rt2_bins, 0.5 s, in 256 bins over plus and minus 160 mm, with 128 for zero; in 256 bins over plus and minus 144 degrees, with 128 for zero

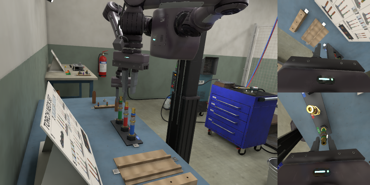R 361 66 141, 0 0 -100, 97 -24 0, 27. L 449 400 286, 0 0 -100, 63 -78 0, 20. Base. Camera 665 958 434, -40 -88 -25, -92 39 8

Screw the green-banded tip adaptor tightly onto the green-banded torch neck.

0 128 128 128 128 128 180 191 128 128 128 128 128 128 209 128 128 128
